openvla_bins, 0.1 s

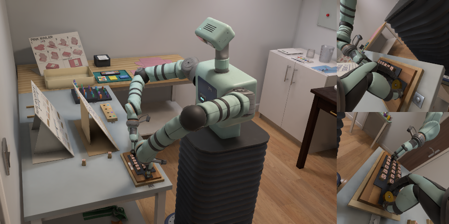R -167 187 1696, -5 89 45, 4 45 -89, 25, tips 13 20 104, 20 57 105, 6 58 105. L -90 272 1532, -5 90 44, 2 44 -90, 23, tips 13 -21 105, 20 -56 105, 5 -57 105. Base. Camera 970, 5 -90 -44

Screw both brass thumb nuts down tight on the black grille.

128 128 128 128 128 128 70 128 125 128 128 127 128 128 127 128 128 128 128 128 128 128 63 128 132 128 128 126 128 128 129 128 128 128 128
